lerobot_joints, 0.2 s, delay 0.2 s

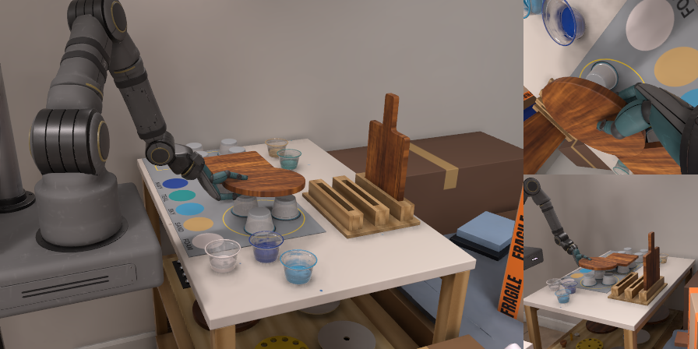R joints -71 45 -16 120 -106 36 -19, 432 250 102, 100 0 -1, -1 -5 -100, 9, tips 14 26 104, 22 48 105, 7 48 106. Torso joints 590. Base. Camera 53 -870 616, 33 86 -38, 94 -35 0
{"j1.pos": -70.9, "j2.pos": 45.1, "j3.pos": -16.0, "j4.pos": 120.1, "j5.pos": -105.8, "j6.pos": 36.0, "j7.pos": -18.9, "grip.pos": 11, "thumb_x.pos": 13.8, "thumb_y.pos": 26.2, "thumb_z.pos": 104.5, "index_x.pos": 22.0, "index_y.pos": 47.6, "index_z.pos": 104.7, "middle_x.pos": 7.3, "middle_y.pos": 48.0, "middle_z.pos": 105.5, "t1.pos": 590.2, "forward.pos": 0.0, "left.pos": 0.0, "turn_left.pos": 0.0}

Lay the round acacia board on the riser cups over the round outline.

{"j1.pos": -69.6, "j2.pos": 49.8, "j3.pos": -14.9, "j4.pos": 118.4, "j5.pos": -111.9, "j6.pos": 37.4, "j7.pos": -9.0, "grip.pos": 0, "thumb_x.pos": 16.6, "thumb_y.pos": 56.6, "thumb_z.pos": 89.8, "index_x.pos": 17.7, "index_y.pos": 35.2, "index_z.pos": 99.1, "middle_x.pos": 4.2, "middle_y.pos": 33.0, "middle_z.pos": 98.4, "t1.pos": 590.2, "forward.pos": 0.0, "left.pos": -0.1, "turn_left.pos": 0.0}
